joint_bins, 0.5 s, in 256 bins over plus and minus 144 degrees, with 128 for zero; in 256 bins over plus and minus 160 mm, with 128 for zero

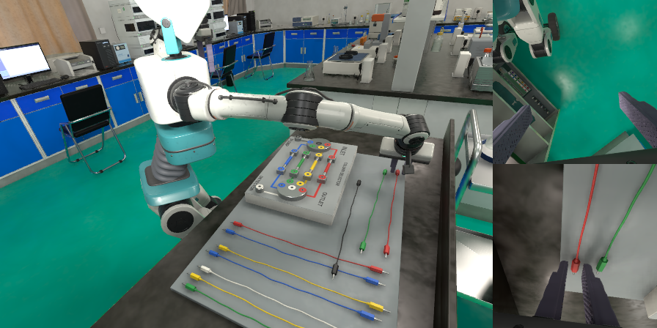R joints 94 53 -123 43 -32 53 113, 642 -481 35, 46 34 -82, -60 80 0, 21. L joints 158 73 -112 123 -49 115 -124, 260 320 305, 0 0 -100, 0 100 0, 128. Torso joints 304. Base. Camera -91 -968 558, 31 79 -52, 91 -41 -8

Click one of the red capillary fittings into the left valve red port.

127 128 128 127 129 128 127 1 128 128 128 128 128 128 128 255 128 128 128 128
